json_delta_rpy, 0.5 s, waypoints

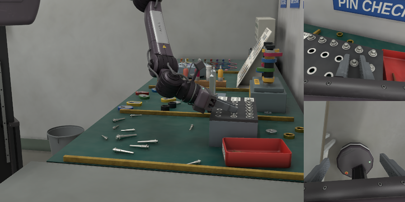R 404 -215 1004, 0 0 -100, -41 -91 0, 110. L 488 592 1011, 46 81 -38, 87 -50 -1, 21. Base. Camera 1348 -226 1311, -83 51 -23, 53 85 -1

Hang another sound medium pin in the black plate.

{"right": {"position": {"x": 0.1, "y": 0.0, "z": 0.0}}, "left": {"position": {"x": -17.8, "y": -36.1, "z": 11.9}, "rotation": {"roll": -12.3, "pitch": 8.8, "yaw": -2.2}, "grip": 0.27}, "base": {"forward": 0.0, "left": 0.1, "turn_left": 0.0}}
